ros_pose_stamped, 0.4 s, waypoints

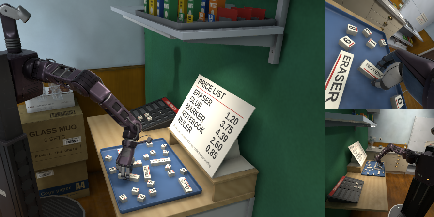R 11 -659 22, 0 0 -100, -97 -23 0, 23, tips 13 20 105, 20 55 106, 5 56 105, -8 34 55, -18 33 50. Base. Camera -780 -1254 758, 80 44 -40, 49 -87 1
pose: {position: {x: 0.0107, y: -0.6588, z: 0.0220}, orientation: {x: -0.785, y: 0.620, z: 0.000, w: 0.001}}
gripper: {position: 0.0225}
thumb: {thumb_x: 0.0126, thumb_y: 0.0202, thumb_z: 0.1046}
index: {index_x: 0.0200, index_y: 0.0552, index_z: 0.1056}
middle: {middle_x: 0.0054, middle_y: 0.0556, middle_z: 0.1052}
ring: {ring_x: -0.0083, ring_y: 0.0336, ring_z: 0.0553}
little: {little_x: -0.0180, little_y: 0.0328, little_z: 0.0497}
base: {forward: 0.0000, left: 0.0000, turn_left: 0.000}

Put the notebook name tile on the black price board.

pose: {position: {x: 0.0165, y: -0.6557, z: 0.0479}, orientation: {x: -0.796, y: 0.606, z: 0.000, w: 0.002}}
gripper: {position: 0.0068}
thumb: {thumb_x: 0.0137, thumb_y: 0.0351, thumb_z: 0.1010}
index: {index_x: 0.0192, index_y: 0.0481, index_z: 0.1039}
middle: {middle_x: 0.0054, middle_y: 0.0496, middle_z: 0.1032}
ring: {ring_x: -0.0083, ring_y: 0.0336, ring_z: 0.0523}
little: {little_x: -0.0170, little_y: 0.0328, little_z: 0.0469}
base: {forward: -0.0001, left: 0.0001, turn_left: 0.000}
